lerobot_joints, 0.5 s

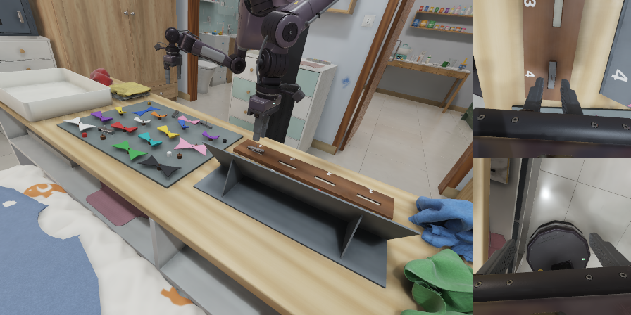R joints 5 0 -19 107 5 -112 30, 442 -110 835, 0 0 -100, -26 -96 0, 110. L joints 67 145 -109 126 -54 -2 31, 59 513 859, 0 0 -100, 58 81 0, 25. Torso joints 727. Base. Camera 184 1130 1157, -9 -84 -53, -99 3 12
{"right_j1.pos": 5.2, "right_j2.pos": 0.0, "right_j3.pos": -18.8, "right_j4.pos": 106.6, "right_j5.pos": 4.7, "right_j6.pos": -111.6, "right_j7.pos": 29.6, "right_grip.pos": 100, "left_j1.pos": 67.4, "left_j2.pos": 145.2, "left_j3.pos": -108.5, "left_j4.pos": 126.0, "left_j5.pos": -53.6, "left_j6.pos": -2.3, "left_j7.pos": 31.2, "left_grip.pos": 23, "t1.pos": 727.4, "forward.pos": 0.0, "left.pos": 0.0, "turn_left.pos": 0.0}

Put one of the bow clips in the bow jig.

{"right_j1.pos": 5.1, "right_j2.pos": 0.0, "right_j3.pos": -18.8, "right_j4.pos": 106.7, "right_j5.pos": 4.7, "right_j6.pos": -111.6, "right_j7.pos": 29.6, "right_grip.pos": 100, "left_j1.pos": 64.7, "left_j2.pos": 136.7, "left_j3.pos": -113.0, "left_j4.pos": 124.8, "left_j5.pos": -49.3, "left_j6.pos": -9.9, "left_j7.pos": 37.5, "left_grip.pos": 23, "t1.pos": 727.4, "forward.pos": 0.0, "left.pos": -0.3, "turn_left.pos": 0.0}
